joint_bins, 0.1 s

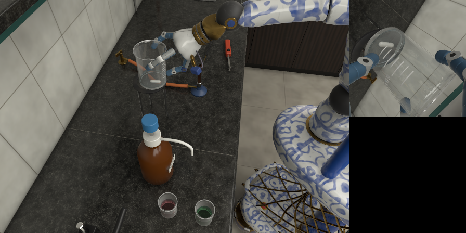R joints -72 13 -21 88 6 28 -1, 430 512 314, 49 62 -61, 37 48 79, 94, tips 0 -54 147, 49 24 148, -50 24 147. Torso joints 506. Camera -149 806 828, 55 -33 -77, -54 -84 -3

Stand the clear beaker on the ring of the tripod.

137 133 132 125 136 125 119 142 128 128 128 128 128 128 128 128 128 128
